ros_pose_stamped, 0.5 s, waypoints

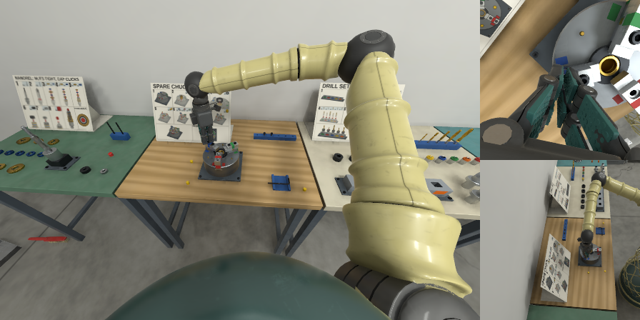R 720 -28 988, 0 0 -100, -98 -19 0, 5. Base. Head -15 45. Camera 129 -21 1427, 68 -18 -71, -26 -97 0
pose: {position: {x: 0.7197, y: -0.0278, z: 0.9881}, orientation: {x: -0.771, y: 0.637, z: -0.001, w: 0.001}}
gripper: {position: 0.0054}
base: {forward: 0.0000, left: 0.0000, turn_left: 0.000}
head: {pan: -0.261, tilt: 0.785}

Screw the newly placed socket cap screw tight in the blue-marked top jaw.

pose: {position: {x: 0.7196, y: -0.0282, z: 0.9884}, orientation: {x: -0.971, y: 0.238, z: -0.004, w: -0.001}}
gripper: {position: 0.0204}
base: {forward: 0.0004, left: 0.0000, turn_left: 0.001}
head: {pan: -0.259, tilt: 0.784}
